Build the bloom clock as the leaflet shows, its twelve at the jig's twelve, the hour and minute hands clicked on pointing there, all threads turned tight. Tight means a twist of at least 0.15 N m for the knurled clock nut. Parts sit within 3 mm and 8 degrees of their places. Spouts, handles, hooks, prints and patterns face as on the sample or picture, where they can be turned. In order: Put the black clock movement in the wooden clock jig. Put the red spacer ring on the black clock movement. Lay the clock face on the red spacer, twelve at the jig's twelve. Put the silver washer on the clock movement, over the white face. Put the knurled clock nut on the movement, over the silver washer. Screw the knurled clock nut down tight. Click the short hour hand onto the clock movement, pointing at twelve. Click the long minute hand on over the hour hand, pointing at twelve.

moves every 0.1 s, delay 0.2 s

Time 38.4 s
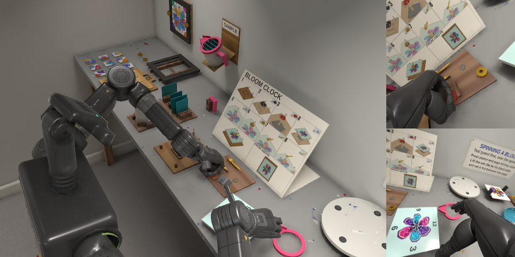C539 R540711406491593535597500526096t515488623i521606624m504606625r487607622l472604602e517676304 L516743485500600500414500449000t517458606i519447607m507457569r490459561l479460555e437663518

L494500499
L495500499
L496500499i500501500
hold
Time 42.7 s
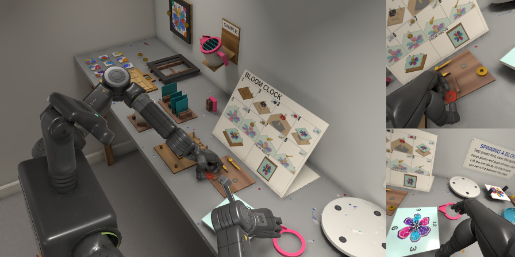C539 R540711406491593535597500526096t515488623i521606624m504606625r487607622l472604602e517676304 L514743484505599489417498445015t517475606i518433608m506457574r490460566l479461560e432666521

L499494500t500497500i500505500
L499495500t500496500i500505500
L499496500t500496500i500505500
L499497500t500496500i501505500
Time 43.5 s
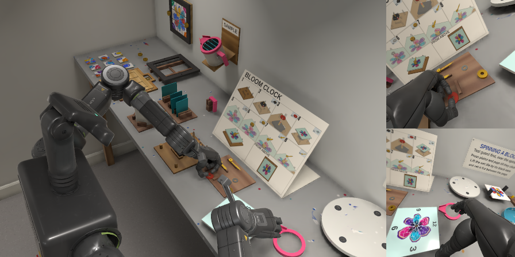C539 R540711406491593535597500526096t515488623i521606624m504606625r487607622l472604602e517676304 L514740484505599489417498445001t517467606i519445608m506457574r490460566l479461560e432664521

Lt500496500i500503499
Lt500504500i499490499
Lt500511501i498484499
Lt499516500i497480500
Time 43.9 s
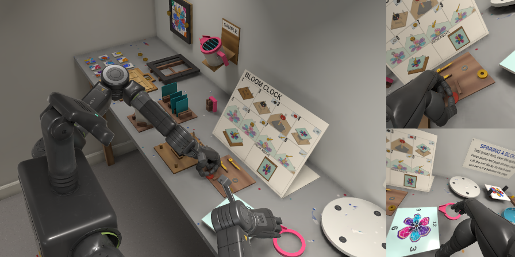C539 R540711406491593535597500526096t515488623i521606624m504606625r487607622l472604602e517676304 L514740484505599489417498445000t517463607i519448608m506457574r490460566l479461560e432664521

Lt499512501i498486500
Lt499508501
Lt500503500
Lt500501499
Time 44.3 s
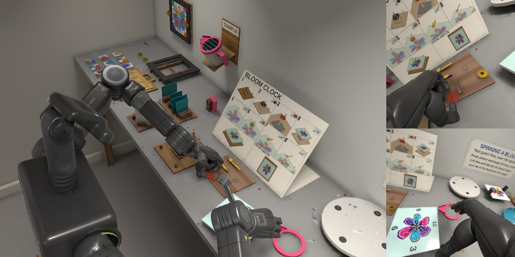C539 R540711406491593535597500526096t515488623i521606624m504606625r487607622l472604602e517676304 L514740484505599489417498445021t516478607i516427608m506457574r490460566l479461560e432664521

hold
L499500500
L499503500
L499506500
L499506500
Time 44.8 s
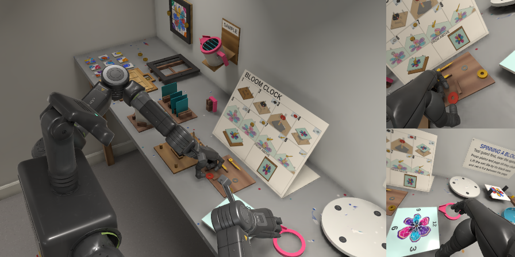C539 R540711406491593535597500526096t515488623i521606624m504606625r487607622l472604602e517676304 L514741484505599489417498445024t516480607i516426608m506457574r490460566l479461560e432665521

L499505500
hold
L499501500
hold
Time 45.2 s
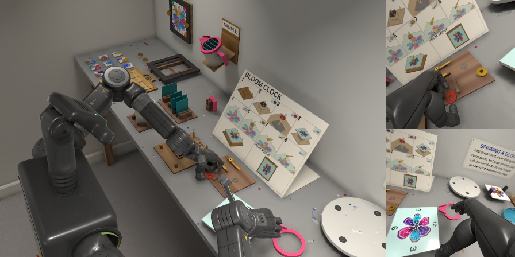C539 R540711406491593535597500526096t515488623i521606624m504606625r487607622l472604602e517676304 L514743484505599489417498445024t516480607i516426608m506457574r490460566l479461560e432666521

hold
Lt500497500i500503500
Lt501495500i501505500
hold
Li501505501
Lt500498500i500505501
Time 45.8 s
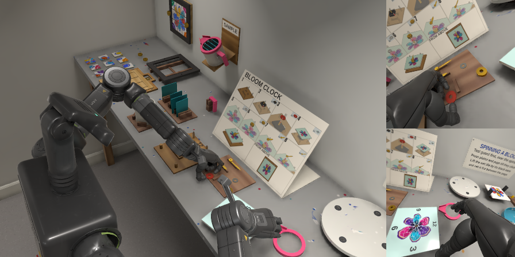C539 R540711406491593535597500526096t515488623i521606624m504606625r487607622l472604602e517676304 L514743484505599489417498445018t517476607i517430607m506457574r490460566l479461560e433666521

Li500505500
Lt500498500i500505500
Lt500501499i500501499
Lt500498498i500503498m500499499r500500498l500500499
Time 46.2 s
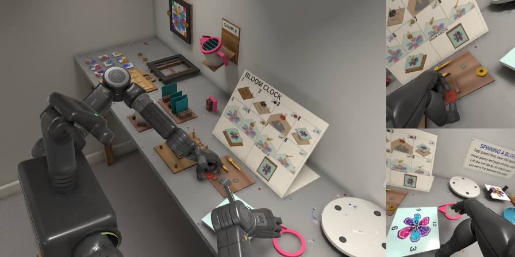C539 R540711406491593535597500526096t515488623i521606624m504606625r487607622l472604602e517676304 L514743484505599489417498445014t517475607i517434608m506457574r490460566l479461560e433666521

Lt500495498i501505498m501500497r500500497l500500497
Li501505498
L499497501t500494498i501507498m500500497r500500497
L499495501m500500497r500500497l501500498
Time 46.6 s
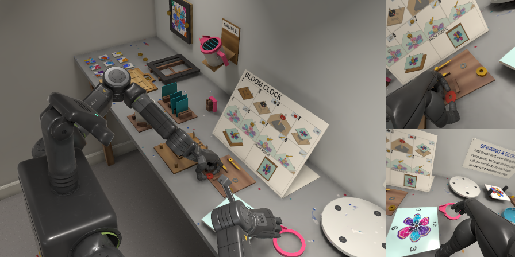C539 R540711406491593535597500526096t515488623i521606624m504606625r487607622l472604602e517676304 L514743484505599489417498445014t517474607i517434608m506457572r490460564l479460557e433666521

L499493500m500500497l501499498
L499493500t501497499i501504499m500500497r500500497l500500498
L499494500t500498499m500500497l500500498
L499495500m500499498r500499498l500500498
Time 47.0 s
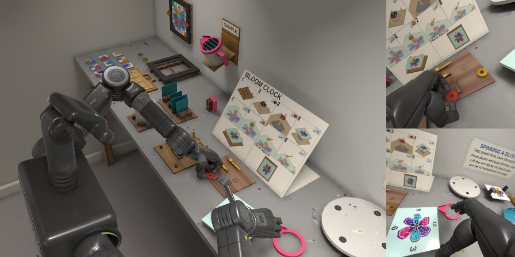C539 R540711406491593535597500526096t515488623i521606624m504606625r487607622l472604602e517676304 L514741484505599489417498445012t517473607i517435608m506457568r491460561l479460555e432665522

L499496500l500499499
Lr499498500
hold
hold
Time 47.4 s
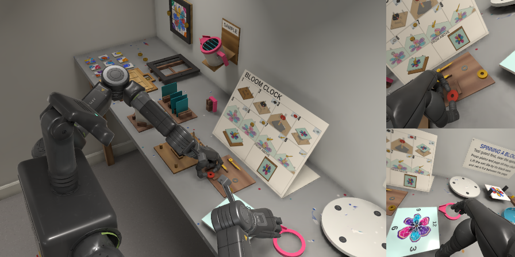C539 R540711406491593535597500526096t515488623i521606624m504606625r487607622l472604602e517676304 L514740484505599489417498445013t517473607i518435608m506456566r490459559l479459553e432665521

L497494503
L494489506e489492504
L486483516500501499500e478490508
L478482526e466492511
L471481536500501500500e454495514
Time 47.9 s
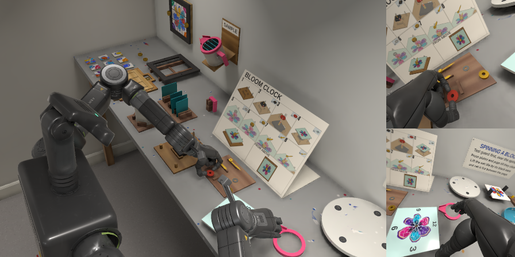C539 R540711406491593535597500526096t515488623i521606624m504606625r487607622l472604602e517676303 L513737486505599489417498445013t517473607i518435608m506456566r490458559l478459554e427662523

L468482541500502500500e447499514
L466483543e443502512
L467483542500502500500
L469488537500502501500
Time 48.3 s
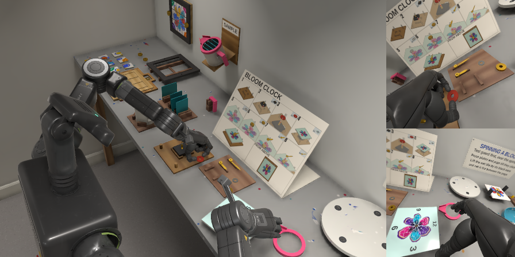C539 R540711406491593535597500526096t515488623i521606624m504606625r487607622l472604602e517676303 L502730501506599489415499447013t517473607i518435608m506456566r490458559l478459554e406662528

L474492532
L482499522500501500500
L489504514500501500500
L495505506
